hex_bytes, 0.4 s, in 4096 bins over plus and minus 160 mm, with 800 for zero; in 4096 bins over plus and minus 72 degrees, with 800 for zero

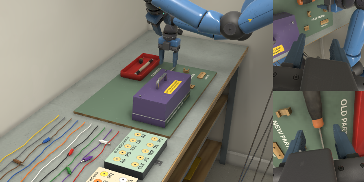R 169 793 1885, 0 100 0, -90 0 43, 56. L 121 547 1670, 26 77 58, 58 -61 55, 50. Base. Camera 873, 1 45 89, 100 -2 0

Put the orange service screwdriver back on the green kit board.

8067FA43480080080066880080080080080080076B800800800
